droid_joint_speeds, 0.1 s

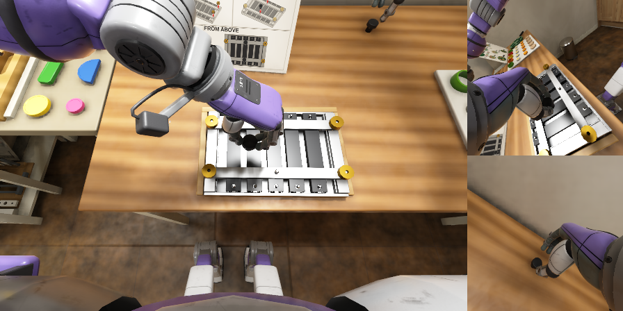R joints 104 46 -89 53 82 -45 10, 681 -382 63, 0 0 -100, 100 -1 0, 38, tips 15 20 125, 24 73 125, 6 74 126, -10 40 66. L joints 124 35 -111 135 80 -37 10, 289 -29 102, 0 1 -100, 6 100 1, 19, tips 15 -29 124, 24 -63 125, 6 -62 125, -10 -43 56. Torso joints 455. Base. Head 0 69. Camera 132 0 434, 36 0 -93, 0 -100 0

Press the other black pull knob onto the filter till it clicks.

[0.00, 0.00, 0.00, 0.00, 0.00, 0.00, 0.00, 0.61, 0.000, 0.000, 0.000, 0.000, 0.000, 0.000, 0.000, 0.000, 0.000, 0.000, 0.000, 0.000, -0.35, -0.58, 0.27, 0.11, -1.00, -0.52, 1.42, 0.96, 0.000, 0.000, 0.000, 0.000, 0.000, 0.000, 0.000, 0.000, 0.000, 0.000, 0.000, 0.000, 0.000, 0.000, 0.000, 0.00, 0.00, 0.00]
